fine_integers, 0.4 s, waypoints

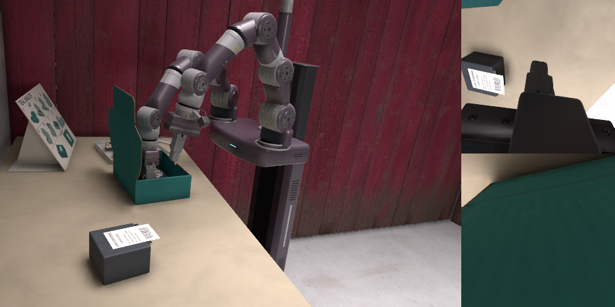R 484 66 58, 0 0 -100, 0 -100 0, 53. L 466 246 209, 21 -1 -98, -98 1 -21, 0. Base. Camera 859 1165 551, -51 -80 -30, -86 50 11
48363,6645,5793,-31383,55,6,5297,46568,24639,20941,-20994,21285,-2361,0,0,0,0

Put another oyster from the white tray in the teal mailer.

48386,6655,3630,-31360,55,-58,4530,46535,24643,20956,-20986,21282,-2348,9,-2,8,0
